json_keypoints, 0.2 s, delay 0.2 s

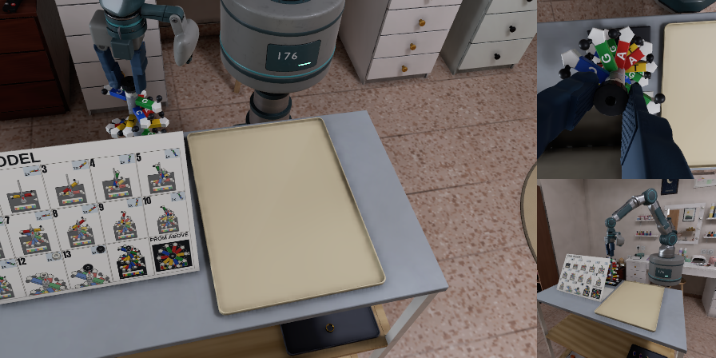R 421 -403 258, -1 0 -100, 32 95 0, 29. Base. Camera 1182 -360 962, -57 18 -80, 21 97 8
{"arm": {"points": [422.0, -403.3, 377.8, 412.9, -426.1, 257.9, 428.6, -380.1, 257.8]}, "base": [0.0, 0.0, 0.000]}

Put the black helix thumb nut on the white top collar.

{"arm": {"points": [432.9, -413.8, 377.3, 411.7, -419.6, 257.3, 453.3, -407.2, 257.2]}}
